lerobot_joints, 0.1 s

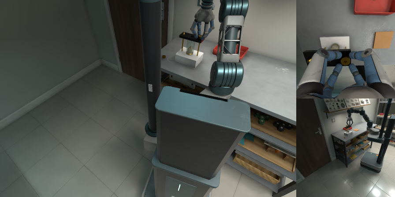R joints 28 -41 31 59 -69 90 -125, 585 83 1068, 0 0 -100, -89 -46 0, 37, tips 0 -29 157, 28 0 157, 0 28 157, -28 0 158. Torso joints 576. Base. Camera -452 12 1564, 63 28 -73, 36 -93 -5
{"j1.pos": 27.9, "j2.pos": -41.0, "j3.pos": 31.2, "j4.pos": 58.8, "j5.pos": -69.0, "j6.pos": 89.9, "j7.pos": -125.2, "grip.pos": 23, "thumb_x.pos": 0.0, "thumb_y.pos": -28.7, "thumb_z.pos": 157.1, "index_x.pos": 28.2, "index_y.pos": 0.0, "index_z.pos": 157.3, "middle_x.pos": 0.0, "middle_y.pos": 27.7, "middle_z.pos": 157.1, "ring_x.pos": -28.1, "ring_y.pos": 0.0, "ring_z.pos": 157.6, "t1.pos": 576.3, "forward.pos": 0.0, "left.pos": 0.0, "turn_left.pos": 0.0}

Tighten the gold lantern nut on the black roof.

{"j1.pos": 28.0, "j2.pos": -41.1, "j3.pos": 31.1, "j4.pos": 58.8, "j5.pos": -69.0, "j6.pos": 89.9, "j7.pos": -125.1, "grip.pos": 14, "thumb_x.pos": 0.0, "thumb_y.pos": -17.7, "thumb_z.pos": 157.1, "index_x.pos": 16.2, "index_y.pos": 0.0, "index_z.pos": 157.3, "middle_x.pos": 0.0, "middle_y.pos": 16.7, "middle_z.pos": 157.1, "ring_x.pos": -16.1, "ring_y.pos": 0.0, "ring_z.pos": 157.6, "t1.pos": 576.3, "forward.pos": 0.0, "left.pos": 0.0, "turn_left.pos": 0.0}
